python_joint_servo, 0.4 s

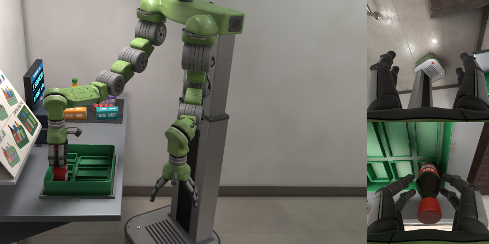R joints -28 52 3 46 136 126 100, 608 89 127, 0 0 -100, 43 90 0, 56, tips 18 -36 147, 18 36 147, -18 36 147, -18 -36 147. L joints 50 -28 80 58 124 143 -144, 323 488 125, 0 0 -100, 79 -62 0, 126, tips 18 74 147, 18 -74 147, -18 -74 147, -18 74 147. Torso joints 746. Base. Camera 938 1430 968, -50 -75 -44, -85 52 8
right.servo_j([-0.497, 0.906, 0.056, 0.800, 2.373, 2.191, 1.740])
right.gripper.move(0.056)
right.move_thumb(0.018, -0.036, 0.147)
right.move_index(0.018, 0.036, 0.147)
right.move_middle(-0.018, 0.036, 0.147)
right.move_ring(-0.018, -0.036, 0.147)
left.servo_j([0.876, -0.484, 1.399, 1.015, 2.160, 2.495, -2.521])
left.gripper.move(0.126)
left.move_thumb(0.018, 0.074, 0.147)
left.move_index(0.018, -0.074, 0.147)
left.move_middle(-0.018, -0.074, 0.147)
left.move_ring(-0.018, 0.074, 0.147)
torso.move(0.746)
base.move(0.000, 0.000, 0.000)

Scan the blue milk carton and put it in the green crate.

right.servo_j([-0.487, 0.854, 0.272, 0.830, 2.123, 2.546, 1.465])
right.move_index(0.018, 0.036, 0.146)
left.servo_j([0.876, -0.485, 1.400, 1.016, 2.159, 2.495, -2.521])
